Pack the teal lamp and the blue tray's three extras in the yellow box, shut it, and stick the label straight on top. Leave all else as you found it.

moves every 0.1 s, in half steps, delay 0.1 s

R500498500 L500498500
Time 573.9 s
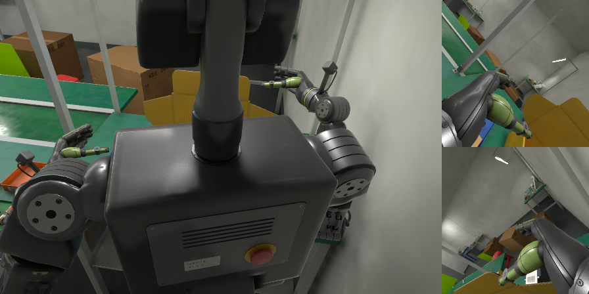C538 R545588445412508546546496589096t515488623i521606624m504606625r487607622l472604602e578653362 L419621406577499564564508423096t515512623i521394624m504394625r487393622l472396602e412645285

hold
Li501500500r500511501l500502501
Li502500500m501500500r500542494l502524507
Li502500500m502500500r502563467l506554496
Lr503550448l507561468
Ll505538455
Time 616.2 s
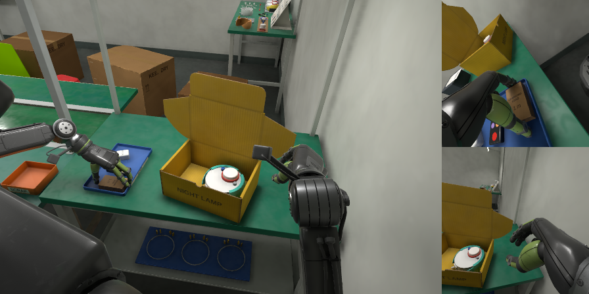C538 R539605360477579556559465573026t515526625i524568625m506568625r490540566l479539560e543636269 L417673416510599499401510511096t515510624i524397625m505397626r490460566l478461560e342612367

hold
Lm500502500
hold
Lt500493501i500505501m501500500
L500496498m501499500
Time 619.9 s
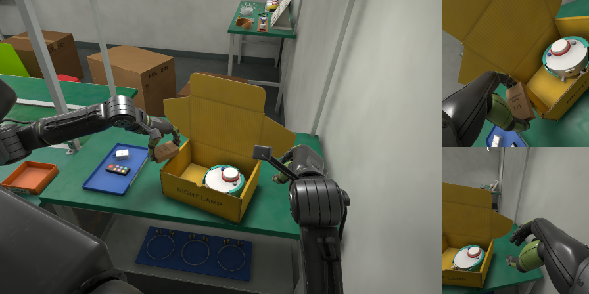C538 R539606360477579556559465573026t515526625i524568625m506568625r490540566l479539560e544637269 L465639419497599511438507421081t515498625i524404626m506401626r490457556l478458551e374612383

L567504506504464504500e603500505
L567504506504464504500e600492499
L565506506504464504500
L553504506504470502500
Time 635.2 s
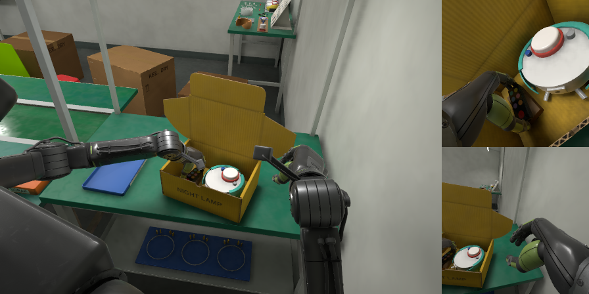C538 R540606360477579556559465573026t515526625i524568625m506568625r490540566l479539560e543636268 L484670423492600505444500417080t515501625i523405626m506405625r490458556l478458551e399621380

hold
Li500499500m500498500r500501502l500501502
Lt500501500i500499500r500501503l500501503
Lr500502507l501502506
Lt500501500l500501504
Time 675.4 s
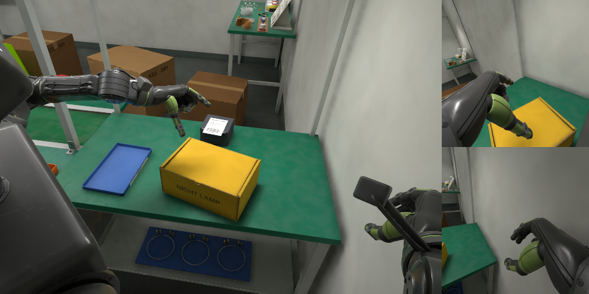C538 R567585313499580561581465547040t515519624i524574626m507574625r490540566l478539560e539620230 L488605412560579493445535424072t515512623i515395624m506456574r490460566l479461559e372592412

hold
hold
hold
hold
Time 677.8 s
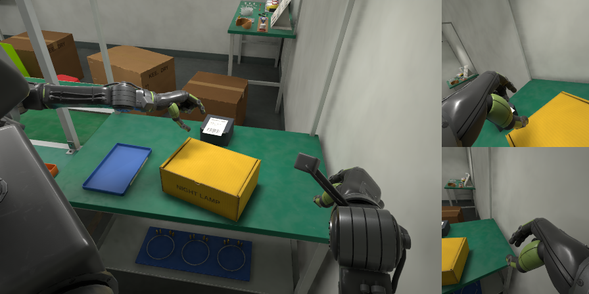C538 R554600340487580558577471557021t515527624i524563626m507564625r490540566l478539560e540626247 L486621437561579506439551439035t515489625i515421626m506456574r490460566l479461559e366594409

R457544584498490504500t499504500i500495500m500495500 L492550573526508496500t500492500i500506500
R457542584499490506500t499505500m500495500 L490552571526508496500t500491500i500505500
R457540584497490506500t500505500 L488556567526506496500t500496499i500507499m500500499
R457540584496490504500t500505500 L488560565528506496500t500496499i500502499m500501500
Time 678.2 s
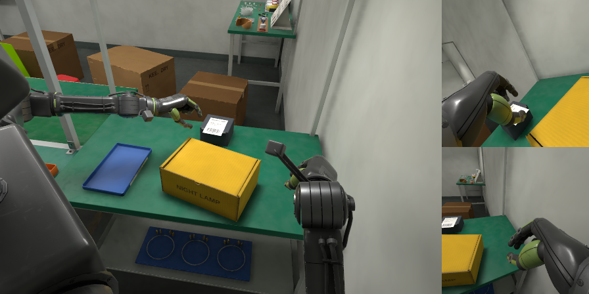C538 R545610359479581555573476564010t515532624i524556626m507558625r490540566l478539560e538631262 L484633454563576516437562454019t515478625i515431626m506456574r490460566l479461559e369600409

R457540584496492504500t500503499i500498499m500498499 L485566561528506496500m500500501
R457540584497492506500t501507497i499496498m499496498r500500498l501500499 L487562553526504496500i500498500m500500501
R457538584497492506500t500501500i500501500m499500500r500499500l501500500 L491538531516502497500
R457538582495492506500i500502501m500501501r500500501
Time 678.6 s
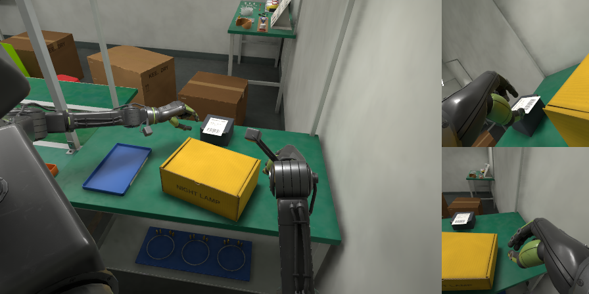C538 R536619379471582550569482570001t515538623i523554625m506555624r490540566l479539559e533633277 L482647468566569528437572471014t515474624i516433625m506457575r490460566l479461559e375614406

R457536582495490506500r500500501e481486564 L500494498
R457536584497490506500e501468556
R461536586495492508500e499462558
R465534579495494508500e483470562
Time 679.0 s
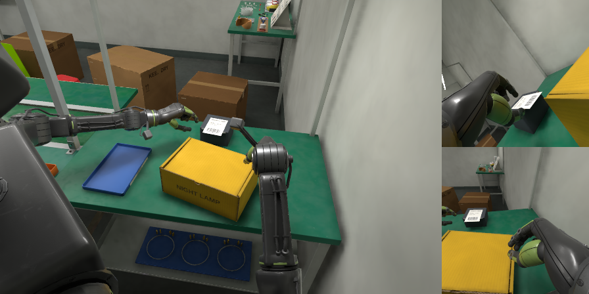C538 R526628398463582544564488576003t515538624i523556626m506556625r490540566l479539560e530630291 L481649470567568529437573473014t515474624i516433625m506457575r490460566l479461559e376616406

R476518546
R493504513
R502498496
R501498494500500500500
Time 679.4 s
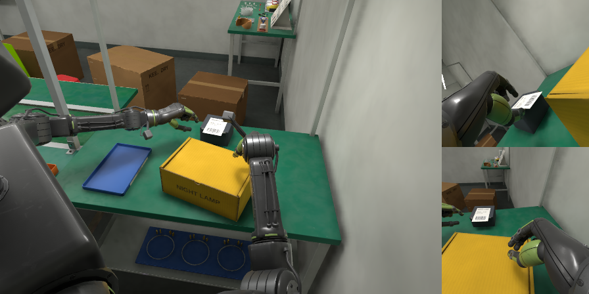C538 R520633410459582540562493578003t515538624i523556626m506556625r490540566l479539560e528626300 L481649470567568529437573472014t515474624i516433625m506457575r490460566l479461559e376616406

hold
L502502498502500498500
L506522501507500485500
L512544505512498473500
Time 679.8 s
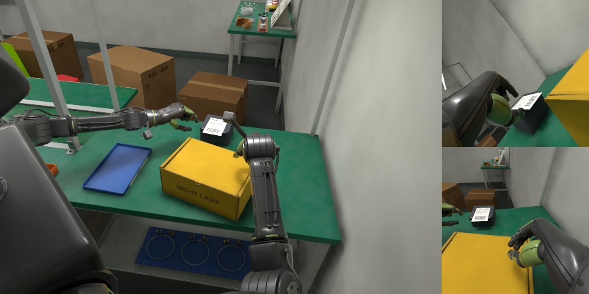C538 R520633409459582540562493578003t515538624i523556626m506556625r490540566l479539560e528626300 L481648470567568529438573473014t515474624i516433625m506457575r490460566l479461559e376616406

L517554507515496469500
L523548508514496473500
L529528508509498483500
L533508509
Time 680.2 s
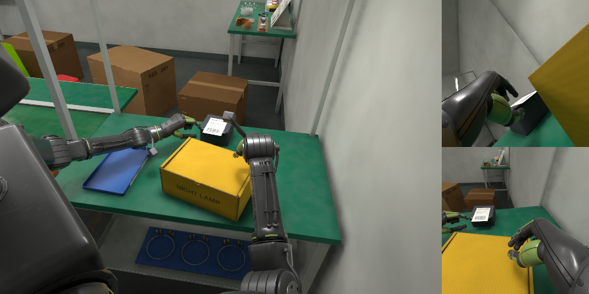C538 R520633410459582540562493578003t515538624i523556626m506556625r490540566l479539560e528626300 L486658472579549536455587480014t515474624i516433625m506457575r490460566l479461559e390633398

L529500512
L523498508
L512496503
hold
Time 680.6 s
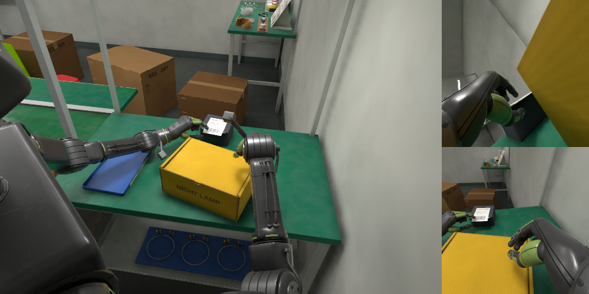C538 R521633410459582540562493578003t515538624i523556626m506556625r490540566l479539560e528626300 L492660475581547537458589481014t515474624i516433625m506457575r490460566l479461559e400633399

hold
hold
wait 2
L500494496
hold
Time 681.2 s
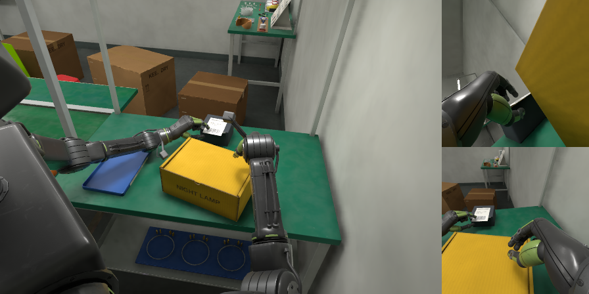C538 R520633410459582540562493578003t515538624i523556626m506556625r490540566l479539560e528626300 L493660475580547537457588481014t515474624i516433625m506457575r490460566l479461559e400633399

hold
L500496496
hold
Lt500496500i500503500
hold
Lt500496500i500503500
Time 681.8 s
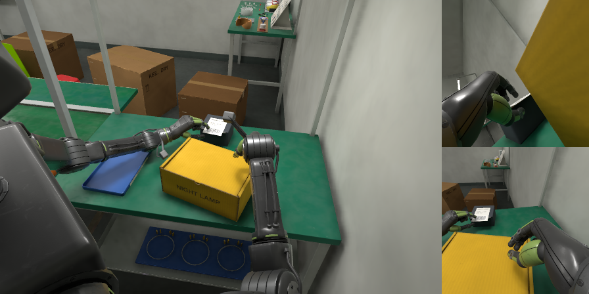C538 R520633410459582540562493578003t515538624i523556626m506556625r490540566l479539560e528626300 L493659475580547537457588481012t515472624i516434625m506457575r490460566l479461559e400633399

Lt500496500i500504500
hold
Lt500497500i500504500
Lt500497500i500504500
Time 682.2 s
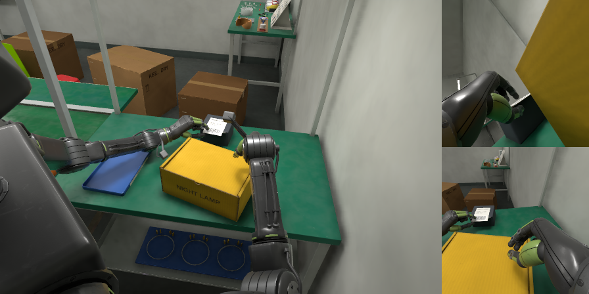C538 R520633410459582540562493578003t515538624i523556626m506556625r490540566l479539560e528626300 L493659475580547537457588481005t515468624i516438625m506457575r490460566l479461559e400633399

Lt500497500i500504500
Lt499497500i500504500
Lt500497500i501504500
Lt500496500i501504500
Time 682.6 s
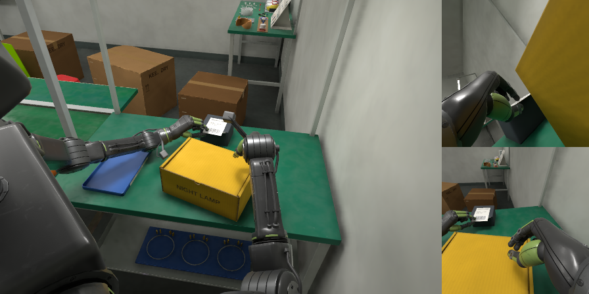C538 R520633410459582540562493578003t515538624i523556626m506556625r490540566l479539560e528626300 L493659475580547537457588481000t515464624i516443625m506457575r490460566l479461559e400633399

Lt500496500i500504500
Lt500502500i500504500
Lt501490496i502511495m500500498r500500499
Lt503477490i505523488m500500497r500500497l500500497
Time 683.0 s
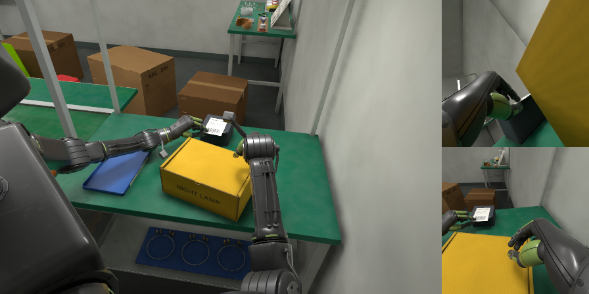C538 R520633409459582540562493578003t515538624i523556626m506556625r490540566l479539560e528626300 L493659475580547537457588481000t515463624i516447626m506457575r490460566l479461559e400633399

Lt504467483i506530481m500500497
Lt504471485m500500497r500500497l501500497
Li506530482m500500497r500500497l501499498
Lm500500497l501499498
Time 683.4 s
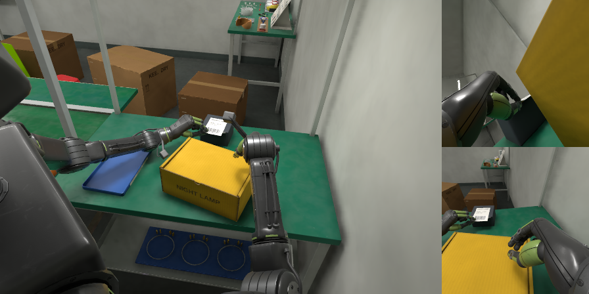C538 R521633409459582540562493578003t515538624i523556626m506556625r490540566l479539560e528626300 L493659475581546537458589481000t515458623i517448625m506456571r491460562l479461556e400633399

Lm500500497r500500497l500500498
Lm500500497l500500498
Li506530482m500500497r500499497l500500498
L498500496
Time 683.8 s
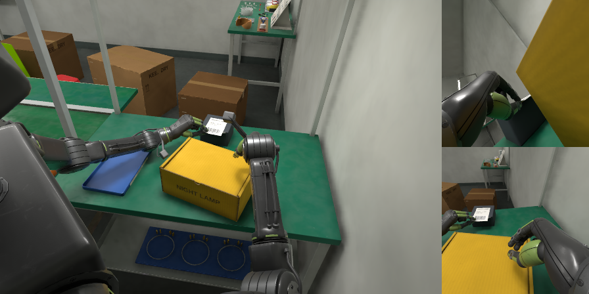C538 R520633409459582540562493578003t515538624i523556626m506556625r490540566l479539560e528626300 L493659475581546537458589481000t515458623i517448625m506456567r491460559l479460553e400633399

L498484496m500500497l500499498
L498466498r499499499
R500496496 L496450498
L496438496m500499499r499499499l500499499
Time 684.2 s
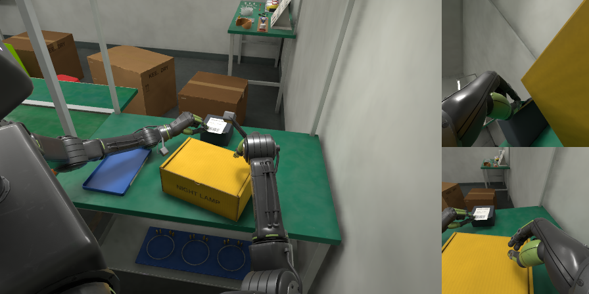C538 R521633410459582540562493578003t515538624i523556626m506556625r490540566l479539560e528626300 L493655475580547537457588481000t515457622i517449624m506456564r490459557l479459551e398633400

L500418496
L501406494498500498500
L500412480489498493500
L499428460483496485500
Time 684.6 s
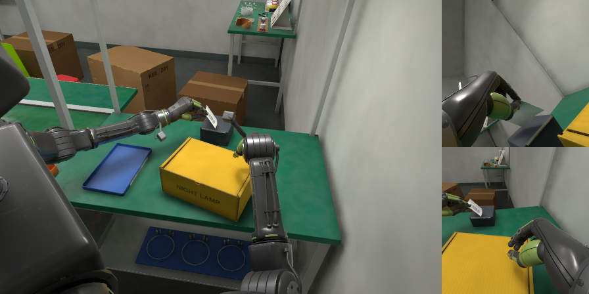C538 R520633409459582540562493578003t515538624i523556626m506556625r490540566l479539560e528626300 L493637474581547536458588479000t515457622i517448625m506455563r490458556l478458551e390628403

L498438436479494484500
L499444418479494484500
L500450406479496484500
L500456402481496484500
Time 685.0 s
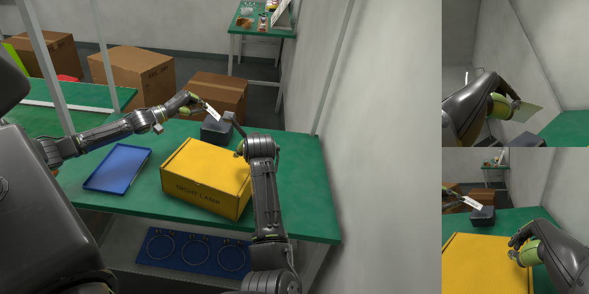C538 R520633409459582540562493578003t515538624i523556626m506556625r490540566l479539560e528626299 L493625460584543532470588463000t515457622i517448625m506455563r490458556l478458551e382632396

L500462402481496484500
L497470400478496482500
L495482398478496482500t506474487r500499499
L491494396478496482500e521556392
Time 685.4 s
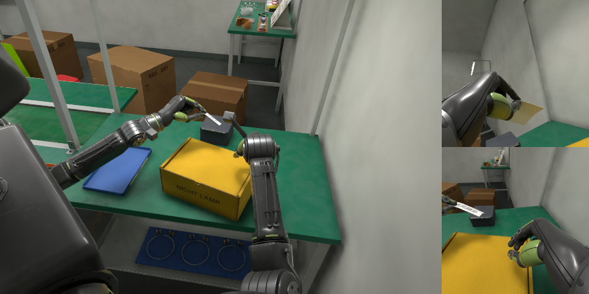C538 R521633409459582540562493578003t515538624i523556626m506556625r490540566l479539560e528626300 L492618438589537528482583448000t515457622i517448625m506455563r490458556l478458551e383646379

L489510397476498480500
L488524403474498478500
L489544423476498478500
L491558445478498482500
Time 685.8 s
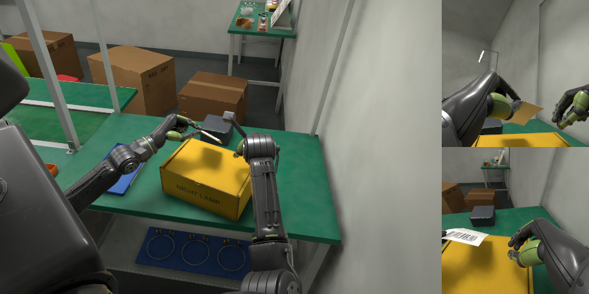C538 R520633409459582540562493578003t515538624i523556626m506556625r490540566l479539560e528626300 L490621416593528524496574433000t515457622i517448625m506455563r490457556l478458550e387657352

L493564466487500489500
L494562482
L495554490500500500500
L495542492
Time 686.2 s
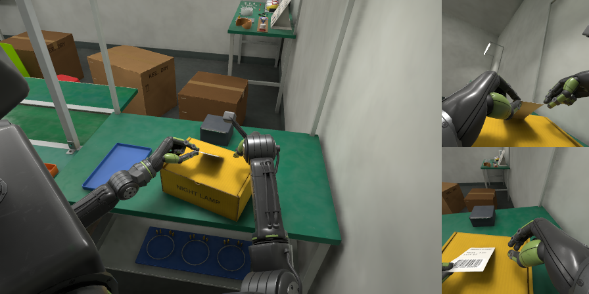C538 R521633409459582540562493578003t515538624i523556626m506556625r490540566l479539560e528626300 L488635410595523523501568427000t515457622i517448625m506455563r490457556l478458550e386658335

L497536492
L497534492
L497520494
hold
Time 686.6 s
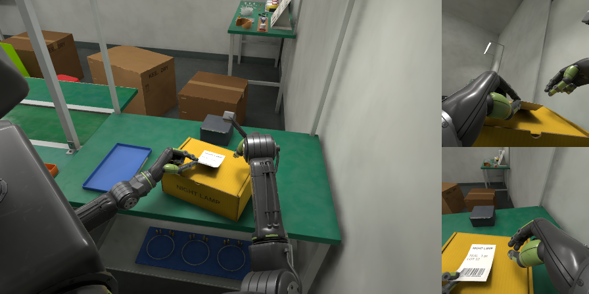C538 R521633409459582540562493578003t515538624i523556626m506556625r490540566l479539560e528626300 L488643409595523523501568427000t515457622i517448625m506455563r490457556l478458550e385657333

L500498498
hold
hold
hold
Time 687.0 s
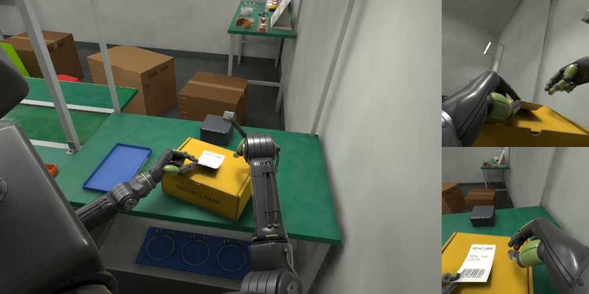C538 R521633409459582540562493578003t515538624i523556626m506556625r490540566l479539560e528626300 L488643409595523523501568427000t515457622i517448625m506455563r490457556l478458550e385657333

L493498507500512500500
L485496513500522500500
L487498511
L492498505500504500500
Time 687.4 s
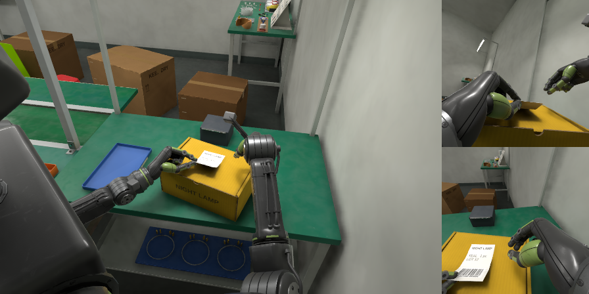C538 R521633409459582540562493578003t515538624i523556626m506556625r490540566l479539560e528626300 L486643411596524514494568427000t515457622i517448625m506455563r490457556l478458550e378656342

L498496498500502500500
L502496496
hold
L500498498
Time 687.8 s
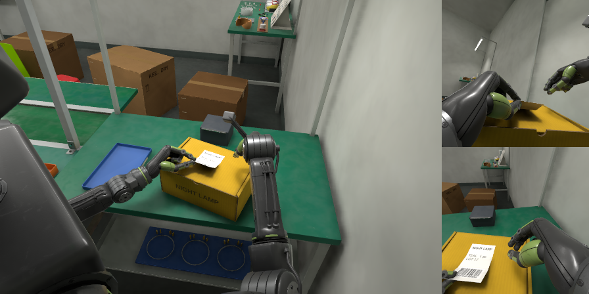C538 R520633409459582540562493578003t515538624i523556626m506556625r490540566l479539560e528626300 L486643411596524513493568427000t515457622i517448625m506455563r490457556l478458550e376655344

hold
hold
L502500498
Lt507475487i507531481
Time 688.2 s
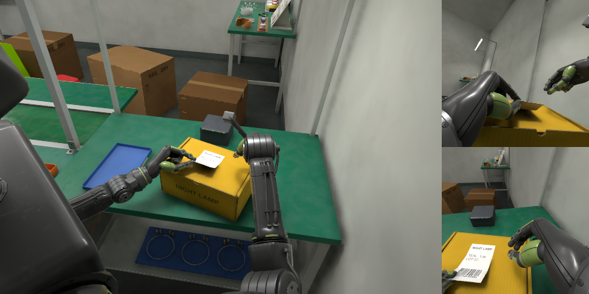C538 R521633409459582540562493578003t515538624i523556626m506556625r490540566l479539560e528626300 L486643411596523513493568427000t515457622i517448625m506455563r490457556l478458550e376655344

hold
hold
hold
R464506521 L498496498500502500500
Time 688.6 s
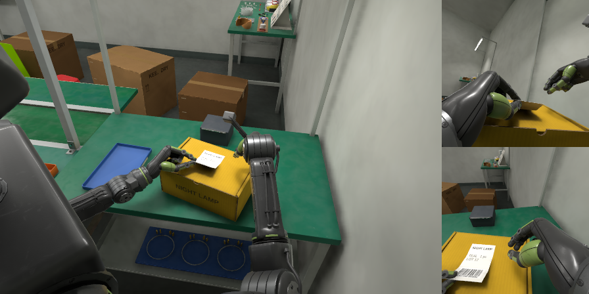C538 R521633409459582540562493578003t515538624i523556626m506556625r490540566l479539560e528626300 L486644411596524513493568427000t515457622i517448625m506455563r490457556l478458550e376655344

R430516544500502500500 L496496500500504500500
R414520554e460494548 L496496502500504498500
R418520551502504500500e478478542 L496496502500504498500
R437524540e491472531 L496496500
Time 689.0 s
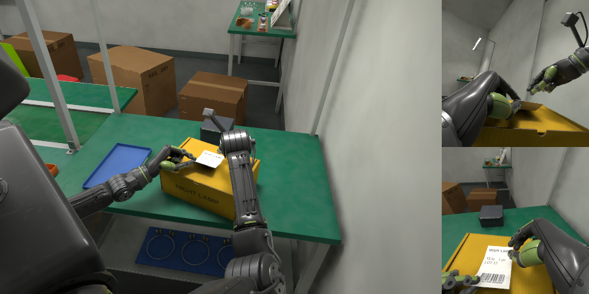C538 R506637419459582541563493577003t515538624i523556626m506556625r490540566l479539560e521626307 L486643411597523510492568427000t516457622i517448625m506455563r490457556l478458550e375654346

R460528526e498474520
R481530510e505482510
R494528501e510490501
R502516496e508496499
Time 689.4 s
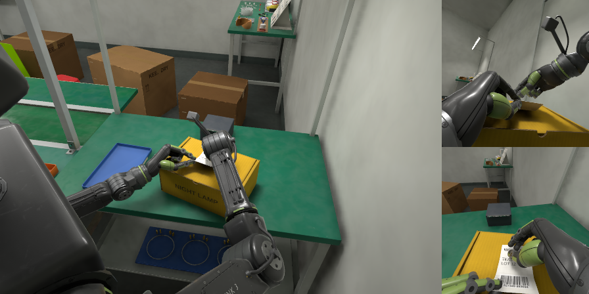C538 R498644425460581542564493576003t515538624i523556626m506556625r490540566l479539560e520620312 L486643411597523509491568427000t516457622i517448625m506455563r490457556l478458550e374654348

hold
R500496498
hold
hold
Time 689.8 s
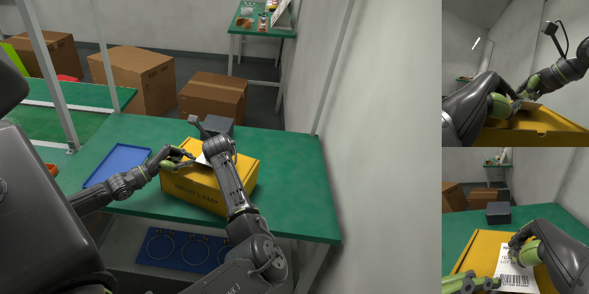C538 R498645424459581542564493577003t515538624i523556626m506556625r490540566l479539560e521620312 L486643411597523510491568427000t516457622i517448625m506455563r490457556l478458550e374654348

R500502496
R500508496
R500510498
R500510498
R498512496
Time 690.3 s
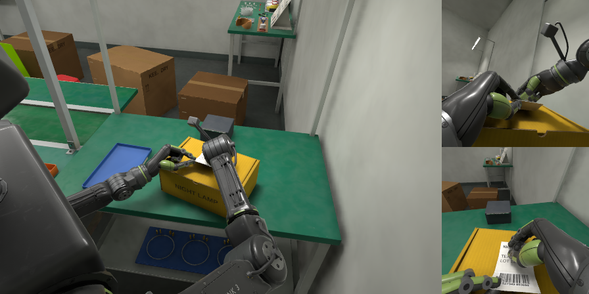C538 R498647425459581542564493577003t515538624i523556626m506555625r490540566l479539560e521621311 L486643412597523510491568427000t516457622i517448625m506455563r490457556l478458550e374654348

R500512496
R500512496
Rm500502502 Lt505476488
hold
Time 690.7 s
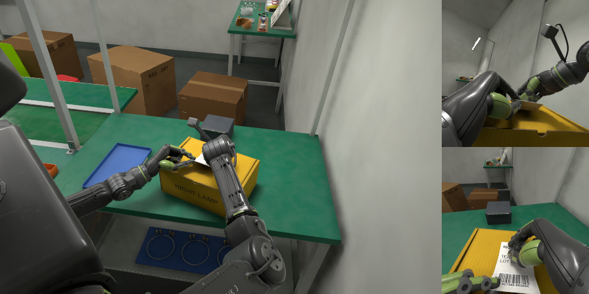C538 R498647425460581542564492577003t515538624i523556626m507555624r490540566l479539560e521621311 L485643412597523510491568427000t516457622i517448625m506455563r490457556l478458550e374654348

hold
Rm499503502 Lt503487495i503517492
R500514496m499503503 Lt501500500i500501500
Lt500502500i499498500
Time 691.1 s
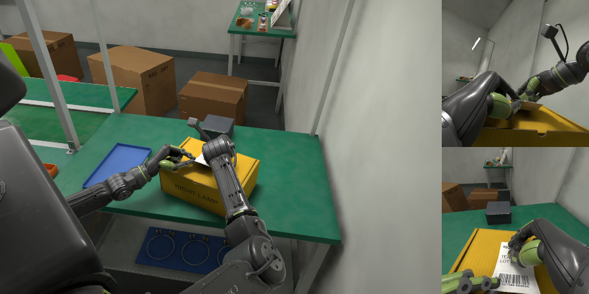C538 R498647425460581542564492577003t515537624i523556626m506555624r490540566l479539560e521621311 L485643412597523510491568427000t515457622i517448625m506455563r490457556l478458550e374654348

Rm500504503 Lt500504500i499496500
R499516494 Lt500504500i499496499
Rm500505503 Lt500504500
hold
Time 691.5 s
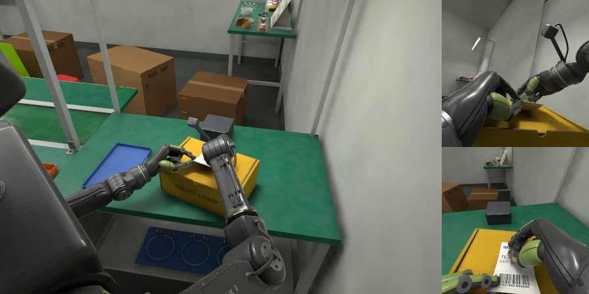C538 R498647425460581543564491577003t515537624i523556626m506554624r490540566l479539560e521621311 L485643411597523510491568427000t515460622i517445625m506455563r490457556l478458550e374654348

Lt501503500
R500514496m500505503
Rm500505504
R500516496
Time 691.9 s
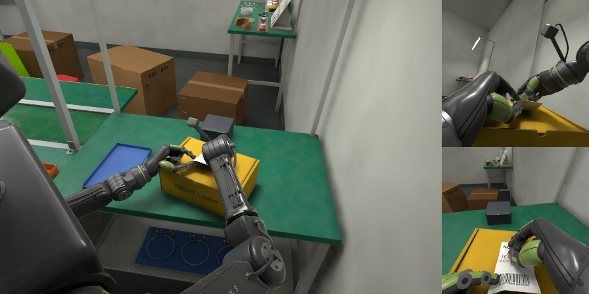C538 R498647425460581543564492577003t515537624i523556626m506555625r490540566l479539560e521621311 L485643411597523510491568427000t516463622i516443624m506455563r490457556l478458550e374654348

Rm501506504
R500516496 L500498498
R500514496 Lt500499501
Rm500507504
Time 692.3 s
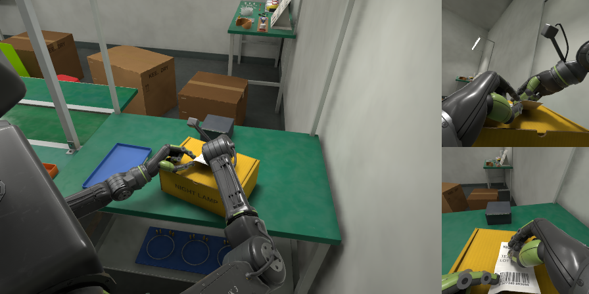C538 R498647425460581543564492576003t515537624i523556626m507555625r490540566l479539560e521621311 L485643411597523510491568427000t516464622i516443624m506455563r490457556l478458550e374654348

hold
hold
Rm500507503
R500516498
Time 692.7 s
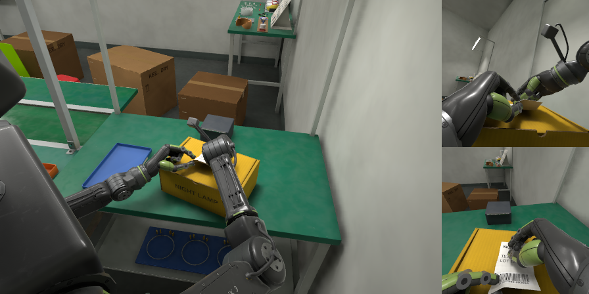C538 R498647425460581542564492576003t515537624i523556626m506555625r490540566l479539560e521621311 L485643411597523510491568427000t516463623i516443624m506455563r490457556l478458550e374654348

Rm500508503 L500498498t500500499
R500514496m500508504 L498498496
R500514496 L498500496
L497498494t500499499
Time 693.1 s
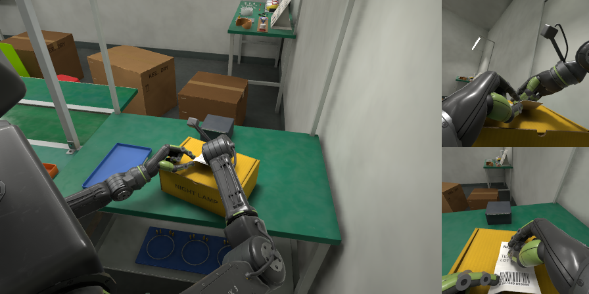C538 R498647425460581542564492577003t515537624i523556626m506555625r490540566l479539560e521621311 L485643411597523510491568427000t515463623i516443624m506455563r490457556l478458550e374654347

L496498494
L496496494
Rm500508505 L494496495t502498499
L493496493
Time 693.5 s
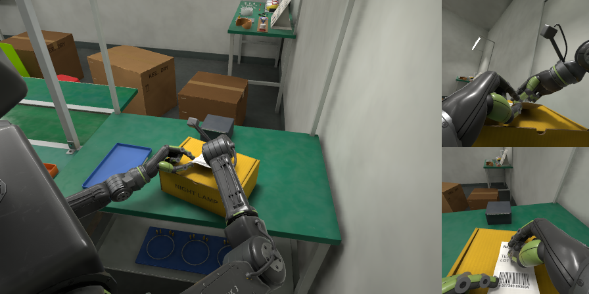C538 R498647425460581542564492577003t515537624i523556626m506555625r490540566l479539560e521621311 L485643411597523510491568427000t513463622i516443624m506455563r490457556l478458550e374654347

Rm500509505 L493496493t503497499
Lt504497499
hold
Rm500510505 L496496496t502500501i500499501m500500502r500501502l500501501
